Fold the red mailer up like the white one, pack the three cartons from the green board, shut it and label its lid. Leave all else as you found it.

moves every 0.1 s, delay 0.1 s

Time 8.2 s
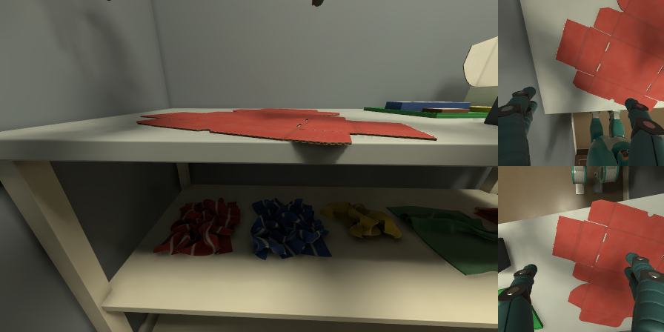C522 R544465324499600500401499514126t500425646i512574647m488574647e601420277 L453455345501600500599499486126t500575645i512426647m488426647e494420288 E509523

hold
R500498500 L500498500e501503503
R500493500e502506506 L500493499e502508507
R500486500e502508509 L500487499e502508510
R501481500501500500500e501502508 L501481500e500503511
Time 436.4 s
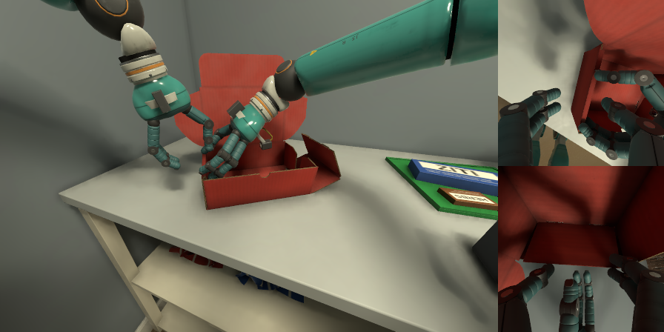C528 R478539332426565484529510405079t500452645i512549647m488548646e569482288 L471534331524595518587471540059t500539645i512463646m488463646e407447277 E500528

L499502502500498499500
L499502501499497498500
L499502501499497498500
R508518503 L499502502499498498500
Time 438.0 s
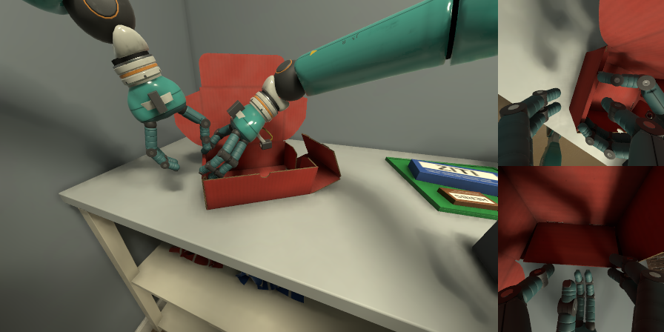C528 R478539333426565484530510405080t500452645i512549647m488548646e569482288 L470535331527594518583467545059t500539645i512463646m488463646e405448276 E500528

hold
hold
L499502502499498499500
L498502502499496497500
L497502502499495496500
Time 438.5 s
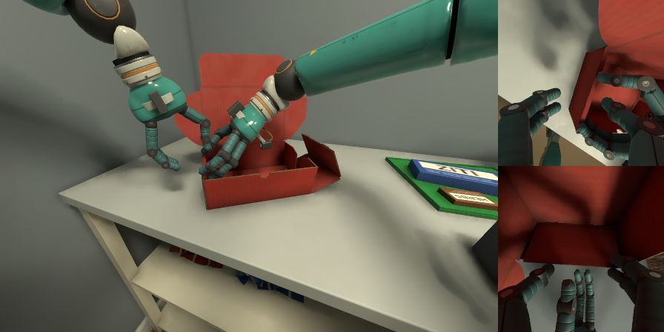C528 R478539333426565484530510405080t500452645i512549647m488548646e569482288 L470535331528594518583467546059t500539645i512463646m488463646e405448276 E500528

L497503501499495496500
L497503501498495496500
L497503501498495496500
L497502502499495496500
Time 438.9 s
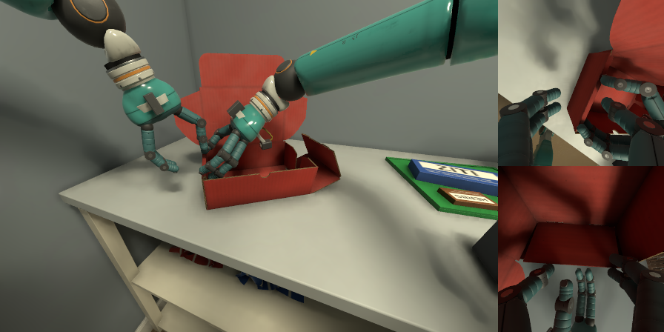C528 R478539333426565484529510405080t500452645i512549647m488548646e569482288 L469535331532593519577463552059t500539645i512463646m488463646e402449275 E500528

L497502502499495496500
R507517503 L497503501498494496500
L498503501498495496500
L498502502499496496500
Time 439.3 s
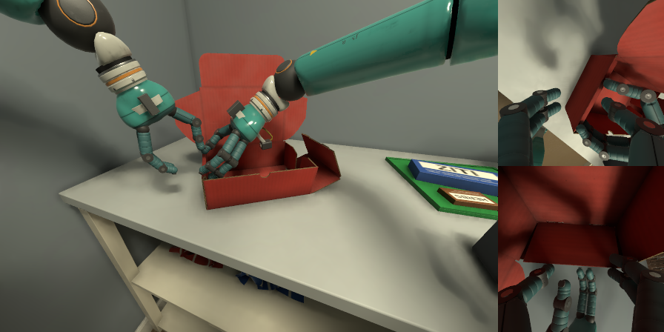C528 R478539333426565484530510405080t500452645i512549647m488548646e568482288 L468536331536591520569459560059t500539645i512463646m488463646e398451273 E500528

L498502502499496497500
L499503501498497497500
L499503501498497497500
L498502502499497497500
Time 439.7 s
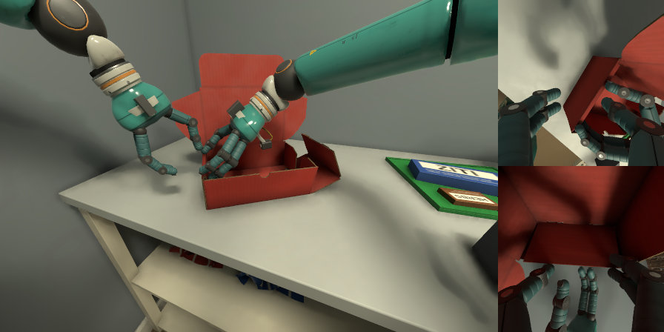C528 R478539333426565484530510405080t500452645i512549647m488548646e568482288 L467536331540589520564457564059t500539645i512463646m488463646e396452272 E500528

L499502502499497498500
L499502502498497498500
L499503502498497497500
L498503502499497497500
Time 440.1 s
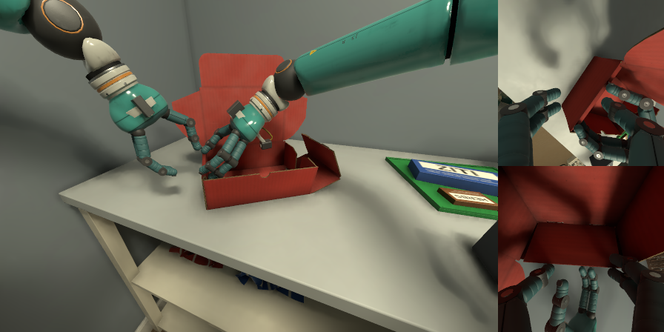C528 R478539333426565484530510405080t500452645i512549647m488548646e568481288 L466536331542588521559456568059t500539645i512463646m488463646e395453271 E500528

R507516502 L499502501499497498500
L499502502498497497500
L499502502498496497500
L499503502498496497500
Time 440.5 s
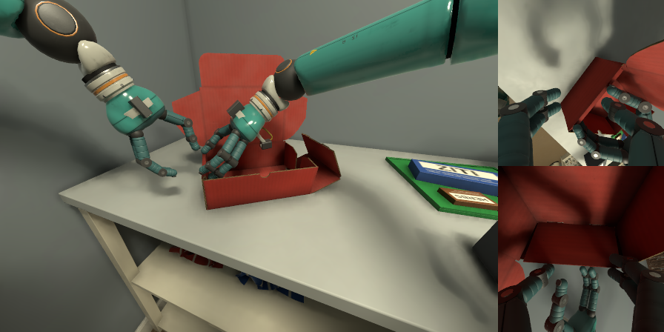C528 R478539332426565484530510405080t500452645i512549647m488548646e569481287 L466537331545587521554455571059t500539645i512463646m488463646e393454270 E500528

L499502502498497497500
L499503502497497497500
L499503502497497497500
L500503502498497497500
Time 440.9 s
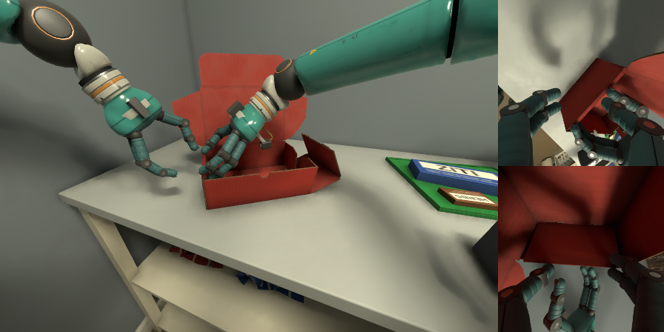C528 R478539332426565484530510405080t500452645i512549647m488548646e569481287 L465537331548585521548455575059t500539645i512463646m488463646e392455269 E500528

L500502502498496497500
L500502501498496497500
L499502502498497497500
L500503502498498497500
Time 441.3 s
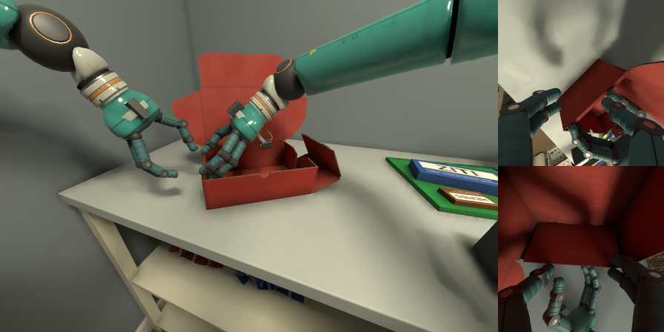C528 R478539332426565484530510405080t500452645i512549647m488548646e569481287 L465537331551584521542455579059t500539645i512463646m488463646e391457269 E500528

L500503502497498498500
R507515502 L500502502497497498500
L500502502498497497500
L500502502498498497500
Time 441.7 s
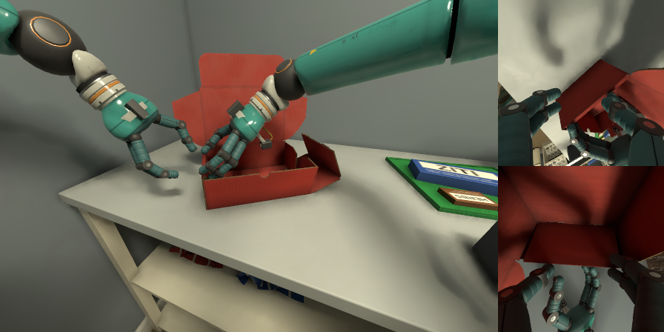C528 R478539332426565484530510405080t500452645i512549647m488548646e569481287 L465538331553583520538456582059t500539645i512463646m488463646e391458268 E500528

L500502502498498498500
L500503502498497498500
L500503502498497497500
L500502502498498497500
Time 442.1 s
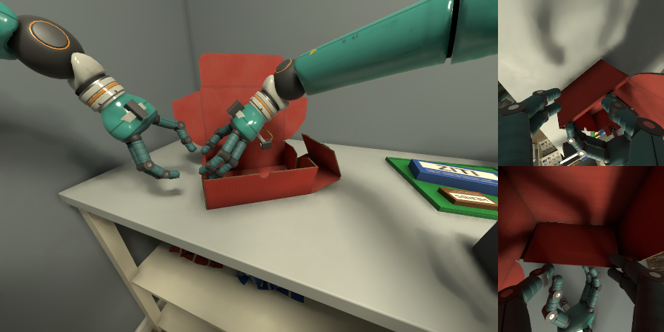C528 R478539332426565484530510405080t500452645i512549647m488548646e569481287 L465538331555581520532457584059t500539645i512463646m488463646e390460268 E500528

L500502502497498498500
L500503502497497498500
L500503501498497497500
L500502502498497497500
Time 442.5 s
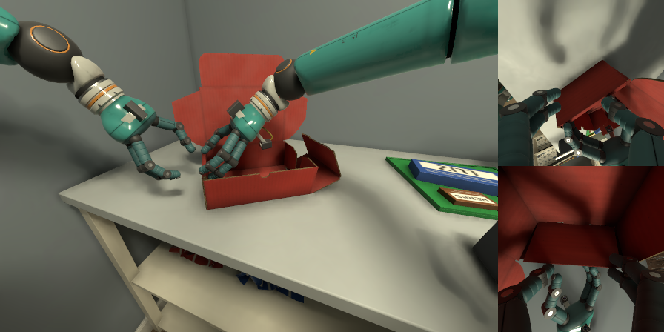C528 R478539332426565484530510405080t500452645i512549647m488548646e569481287 L465539331557580519528459587059t500539645i512463646m488463646e389461268 E500528

L500502502497498497500
R507514502 L501502502497498497500
L501503502497497497500
L501503502497497497500
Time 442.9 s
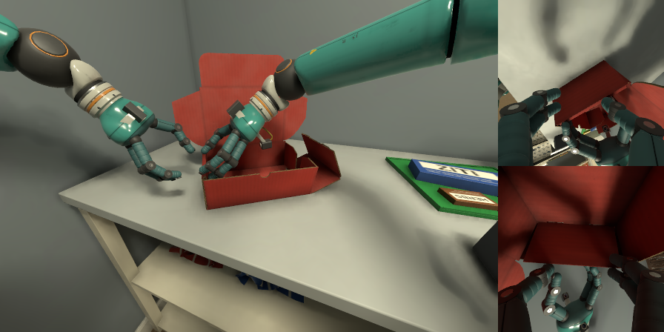C528 R478539332426565484530510405080t500452645i512549647m488547646e569481287 L465539331561577519522461589059t500539645i512463646m488463646e388463267 E500528

L501502502497498497500
hold
hold
hold
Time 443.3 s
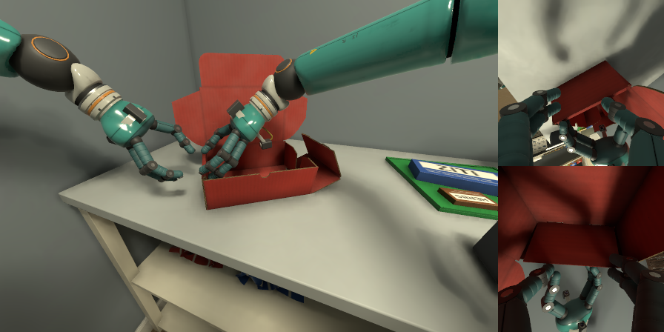C528 R478539332426565484530510405080t500452645i512549647m488547646e569481287 L465539332563576518519463591059t500539645i512463646m488463646e388464267 E500528

hold
L500502502499498499500
L500503502498497498500
L500503502497497497500
L501502502497498497500
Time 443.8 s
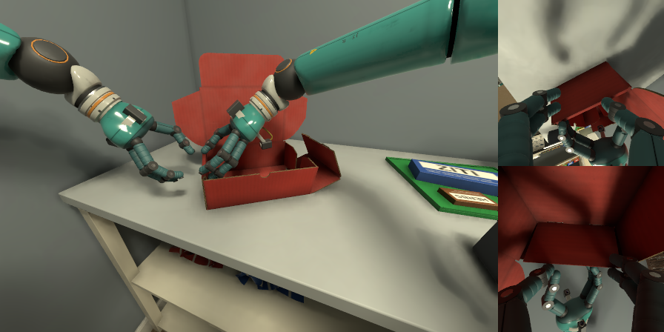C528 R478539332426565484530510405080t500452645i512549647m488547646e569481287 L465540332564574518515465592059t500539645i512463646m488463646e388466267 E500528

L501502502497498497500
L500503502497497497500
L500503502496496496500
R507513502 L501503502496496496500
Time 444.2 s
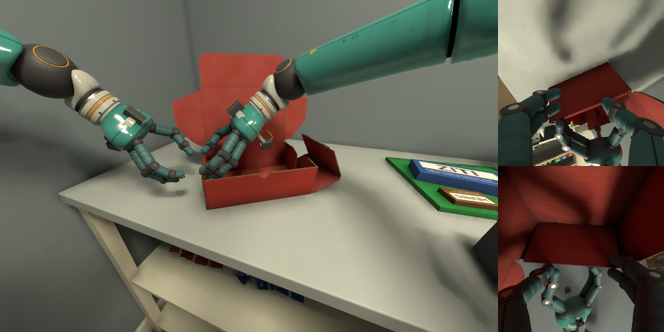C528 R478539332426565484530510405080t500452645i512549647m488547646e569481287 L465540332567572518509468594059t500539645i512463646m488463646e387468266 E500528

L501503503495496495500
L501503503494495494500
L501504502494494493500
R506513502 L502504503494494493500
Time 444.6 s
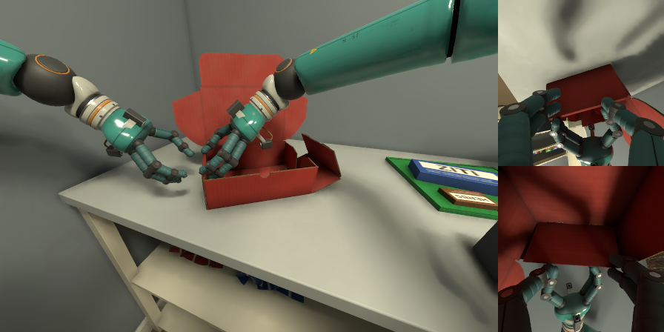C528 R478539332426565484530510405080t500451645i512549647m488547646e569481287 L465541333572567517500476597059t500539645i512463646m488463646e387471266 E500528

L501505503493495494500
L501504503493495494500
L501504502494494493500
L502504502494494493500
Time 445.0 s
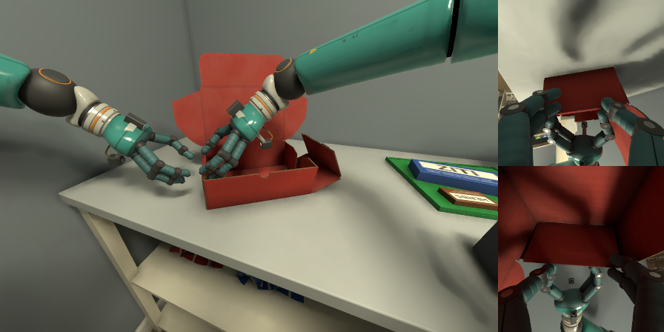C528 R478539332426565484530510405080t500451645i512549647m488547646e569481287 L466542333576562517491485598059t500539645i512463646m488463646e387475265 E500528

L501505502494494493500
R506512502 L501504503494494493500
L501504503494495494500
L501504502494495494500
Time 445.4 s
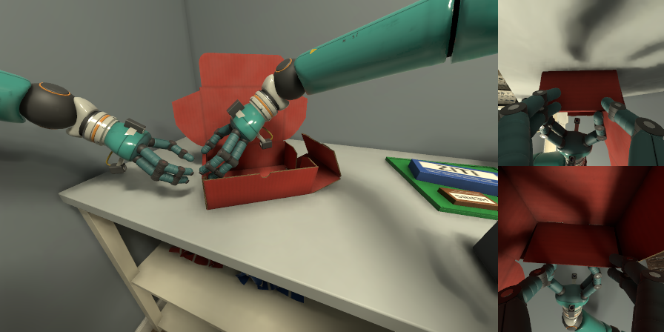C528 R478539332426566484530510405080t500451645i512549647m488547646e569481287 L466543334581555518481496598059t500539645i512463646m488463646e386480264 E500528

L501502502
Le500499501
hold
L500502501499500500500
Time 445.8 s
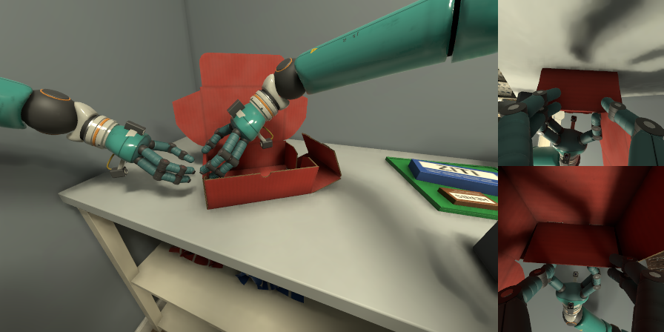C528 R478539332426566484530510405080t500451645i512549647m488547646e569481288 L467543334583553519478500598059t500539645i512463646m488463646e386480264 E500528

hold
hold
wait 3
L500500500
hold
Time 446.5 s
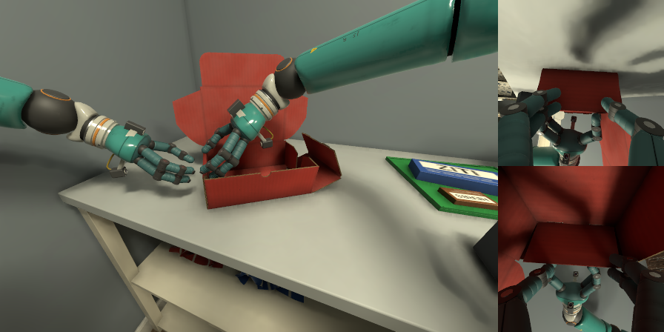C528 R479539333426566484530510405080t500451645i512549647m488547646e569481288 L467543334583553519478500597059t500539645i512463646m488463646e386481264 E500528

L500501501
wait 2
Lt500503501i500496501m500496501
Lt500520501i500480501m500480501
Lt500543494i500462496m500460496
Lt500552484i500446485m500444484
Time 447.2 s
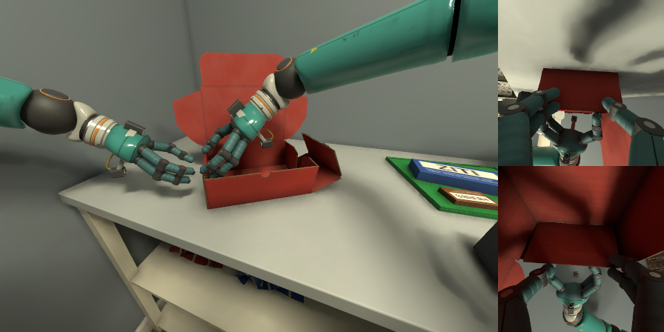C528 R479539333426566484530510405080t500451645i512549647m488547646e569481288 L466543334583553519478500597069t500543646i512458648m488458647e386480264 E500528

Lt500545480i500452481m500456483
Lt500527484m500470484
hold
Lt500507495
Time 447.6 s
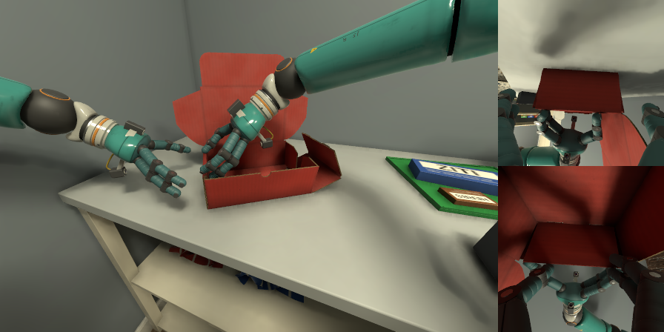C528 R479539333426566484530510405080t500451645i512549647m488547646e569481288 L466543334583553519478500597126t500596631i512400631m488401631e386480264 E500528

Lt500505495
hold
L501501501t500500499
L508504503t500500499
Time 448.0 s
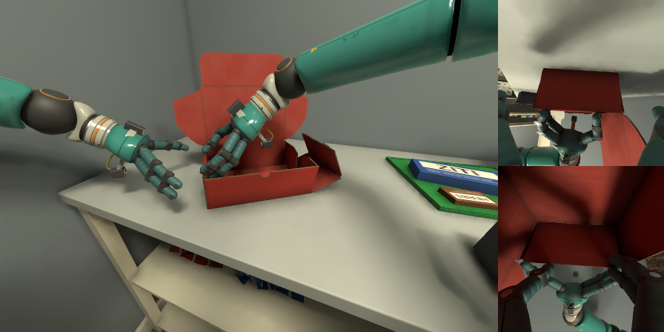C528 R479539333426566484530510405080t500451645i512549647m488547646e569481288 L466543334583553519478500597126t500602626i512398629m488398629e386480264 E500528

L516507506
L521509507
L522509507
L522509507500499500500
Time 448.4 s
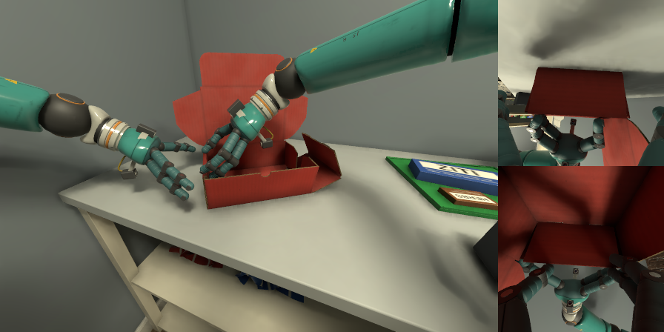C528 R479539333426566484530510405080t500451645i512549647m488547646e569481288 L473546336583553519478500598126t500602626i512398629m488398629e391483268 E500528

L521509507
L515506504
hold
L502501502m500502502
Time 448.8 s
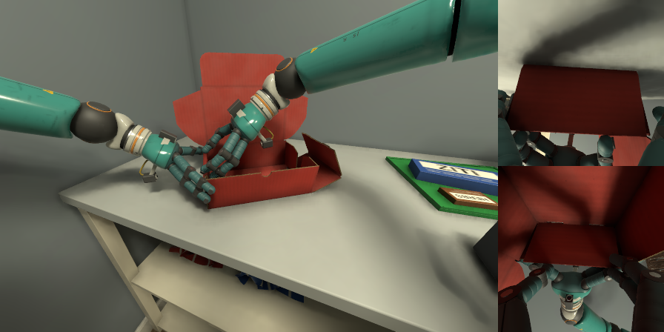C528 R479539333427566484530510405080t500451645i512549647m488547646e569481288 L480548337583553519478500597126t500602626i512398629m488396627e395485271 E500528

Lm500503502
Lt500498502i500503501
Lt500489510i500512507m500502502
Lt500488510i500512507
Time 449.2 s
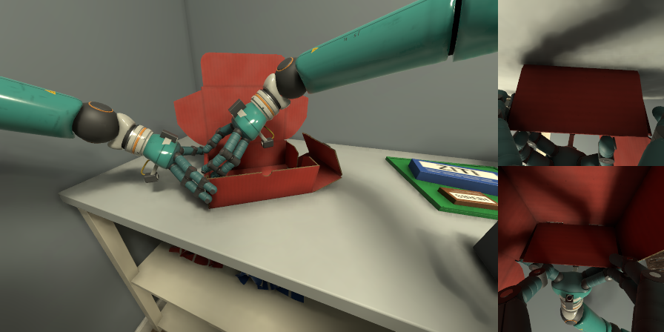C528 R479539333427566484530510405080t500451645i512549646m488547646e569481288 L480548337583553519478500598126t500599628i512402631m488398629e395485271 E500528

Lt500488510i500513509
Lt500487509i500504503
Lt500499501i500501501m500504504
Lt500493503i500507503m500509507
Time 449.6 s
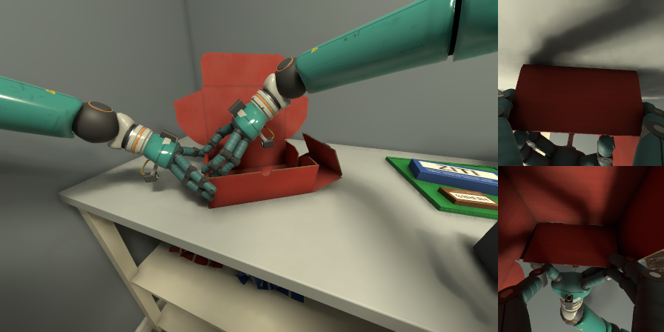C528 R479539333427566484530510405080t500451645i512549646m488547646e569481288 L480548338583553519477500597126t500589637i512407635m488396627e395485271 E500528

Lt500487506i500515507m500515511
Lt500489505i500512506m500512509
Lt500490506i500511506m500510507
Lt500491505i500511506m500508506
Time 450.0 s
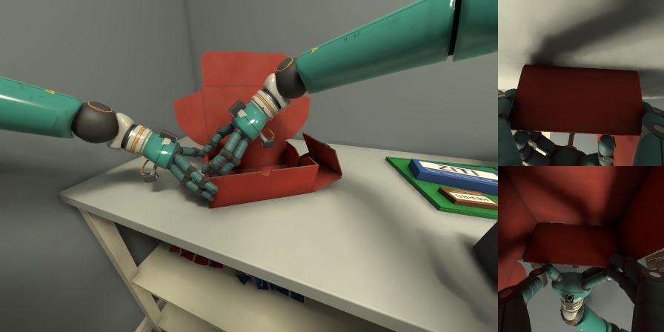C528 R479539333427566484530510405080t500451645i512549647m488547646e569481288 L480548337583553519477500597126t500587637i512410636m488401631e395485271 E500528

hold
Lm500507505
hold
hold
hold
Li500513506m500506504
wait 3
R502514500 Lm500503503
R503516500
R504517500
R504519501 Lt500492504i500514507
R504521501
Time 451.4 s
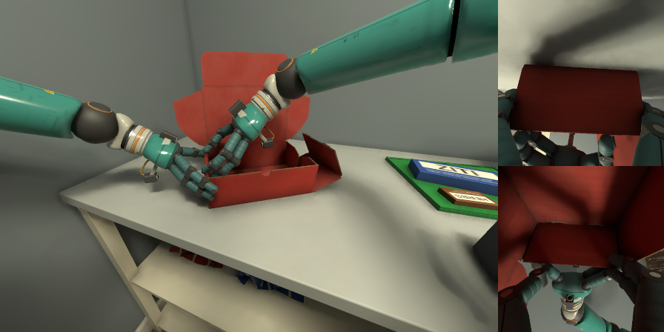C528 R479539333426566484530510405080t500451645i512549647m488547646e569481288 L480548337583553519477500597126t500587637i512411636m488400630e395485271 E500528

R505522500
hold
Lt500490505i500515507m500506504
hold
Lt500489506i500517508m500507505
Lt500488506i500518508
R504518500 L501501503t500487507i500519509m500506505
R503514500 L500500502t500485507i500520509m500507505
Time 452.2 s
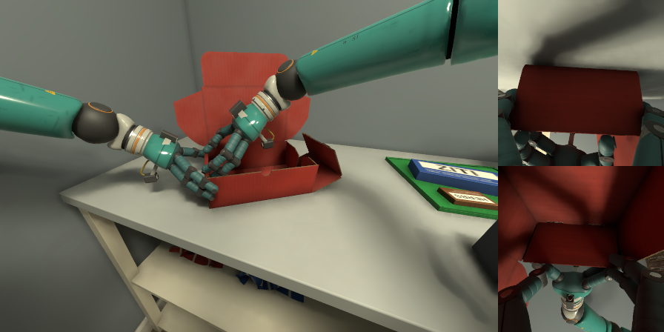C528 R479539333426565483530510405080t500451645i512549646m488547646e569481288 L480548338583553519477500597126t500586637i512411636m488402631e395485271 E500528

R503510500 L499500502i500521509
R502508500 L499500502t500484507i500522509m500508506
R502507500 Lt500484507i500523510m500508506
L499500502t500484507i500524510
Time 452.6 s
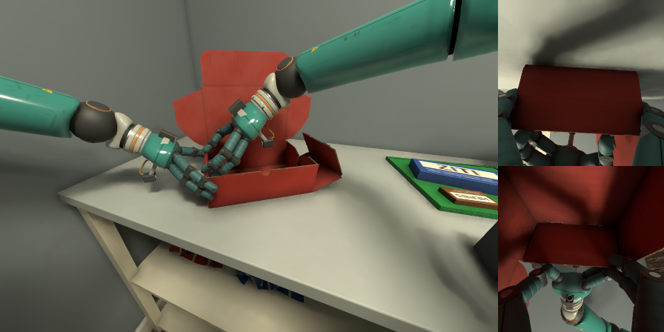C528 R479539333427566484530509405080t500451645i512549647m488547646e569480288 L480548337583553519477500597126t500584638i512412637m488403632e394485270 E500528

Lt500483507i500525510m500509506
hold
Lt500482507i500527510m500510506
Lt500481507i500528510
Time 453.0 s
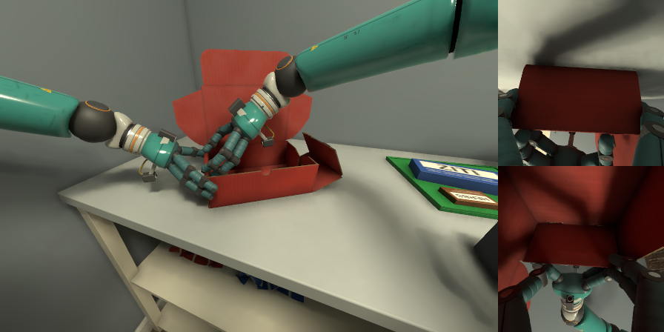C528 R479539333427567484530509405080t500451645i512548647m488547646e569480287 L480548337583553519477500597126t500583639i512412637m488404633e394485270 E500528

hold
Lt500480508i500530511m500509507
hold
R502510500 Lt500478508i500532511m500510507
R503513500
R504515500 Lt500476508i500533511m500512507
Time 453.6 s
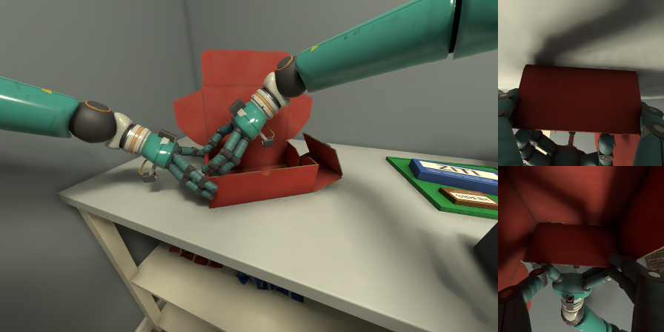C528 R479539333427566484530509405080t500451645i512549647m488548646e569481287 L480548337583553519477500597126t500583639i512413638m488404633e394485270 E500528

R505518500 Lt500475509i500534511m500512507
R506520500 Lt500474509i500535511
R506522500 Li500537511m500511507
R506523500
